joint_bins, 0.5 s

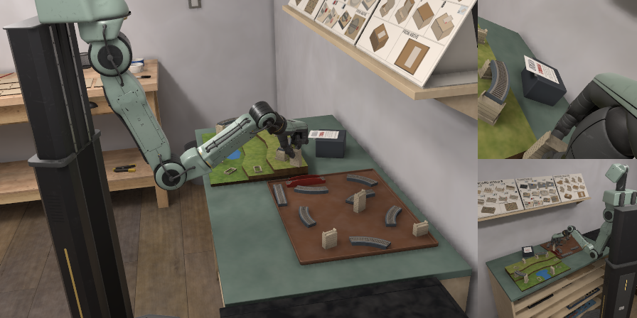R joints -24 11 110 26 -76 -30, 552 333 122, 14 21 -97, 52 82 25, 4, tips 20 40 149, 22 72 150, 8 53 77, -14 51 68. Torso joints 705. Base. Camera 744 -1348 876, -21 88 -42, 98 20 -6

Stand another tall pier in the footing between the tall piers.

94 115 150 136 114 123 0 128 128 128 128 128 128 128 128 128 128 128 128 128 128 128 128
